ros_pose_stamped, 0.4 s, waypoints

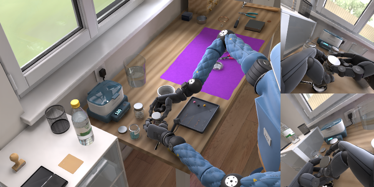R 550 -343 815, 61 66 -44, 70 -71 -10, 23, tips 17 20 123, 26 73 125, 6 45 64, -14 42 57. L 555 -337 779, -31 -85 -44, -94 34 0, 43, tips 17 -17 123, 26 -76 125, 6 -76 124, -14 -43 57. Camera 735 634 1847, -9 -74 -66, -97 21 -10
right_pose: {position: {x: 0.5499, y: -0.3427, z: 0.8148}, orientation: {x: -0.794, y: -0.300, z: -0.472, w: 0.239}}
right_gripper: {position: 0.0228}
right_thumb: {thumb_x: 0.0168, thumb_y: 0.0198, thumb_z: 0.1234}
right_index: {index_x: 0.0259, index_y: 0.0732, index_z: 0.1250}
right_middle: {middle_x: 0.0056, middle_y: 0.0450, middle_z: 0.0639}
right_ring: {ring_x: -0.0135, ring_y: 0.0423, ring_z: 0.0569}
left_pose: {position: {x: 0.5545, y: -0.3366, z: 0.7793}, orientation: {x: 0.486, y: -0.694, z: 0.305, w: 0.434}}
left_gripper: {position: 0.0430}
left_thumb: {thumb_x: 0.0168, thumb_y: -0.0166, thumb_z: 0.1234}
left_index: {index_x: 0.0262, index_y: -0.0759, index_z: 0.1246}
left_middle: {middle_x: 0.0056, middle_y: -0.0764, middle_z: 0.1243}
left_ring: {ring_x: -0.0136, ring_y: -0.0430, ring_z: 0.0566}

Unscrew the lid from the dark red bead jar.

right_pose: {position: {x: 0.5503, y: -0.3420, z: 0.8136}, orientation: {x: -0.793, y: -0.300, z: -0.472, w: 0.240}}
right_gripper: {position: 0.0040}
right_thumb: {thumb_x: 0.0246, thumb_y: 0.0730, thumb_z: 0.0964}
right_index: {index_x: 0.0219, index_y: 0.0229, index_z: 0.0949}
right_middle: {middle_x: 0.0056, middle_y: 0.0448, middle_z: 0.0645}
right_ring: {ring_x: -0.0133, ring_y: 0.0415, ring_z: 0.0573}
left_pose: {position: {x: 0.5534, y: -0.3380, z: 0.7781}, orientation: {x: 0.485, y: -0.696, z: 0.304, w: 0.434}}
left_gripper: {position: 0.0285}
left_thumb: {thumb_x: 0.0241, thumb_y: -0.0725, thumb_z: 0.0964}
left_index: {index_x: 0.0242, index_y: -0.0467, index_z: 0.1164}
left_middle: {middle_x: 0.0056, middle_y: -0.0489, middle_z: 0.1134}
left_ring: {ring_x: -0.0135, ring_y: -0.0431, ring_z: 0.0566}
